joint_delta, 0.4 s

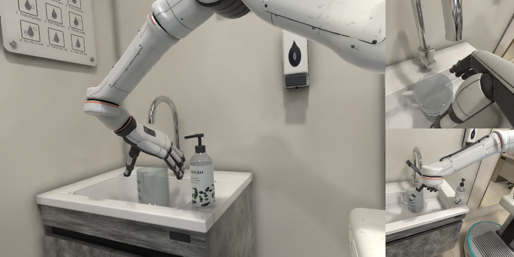R joints 10 50 71 -72 84 135, 720 -312 169, 35 -35 -87, -75 -66 -4, 136, tips 21 -15 175, 30 147 177, 5 148 178, -18 149 173, -40 146 146. Torso joints 458. Camera 225 355 350, 45 -89 -6, -89 -45 -6

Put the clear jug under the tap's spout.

R504513483500498492499t500506501i500497501m500498500r500498499l500498501
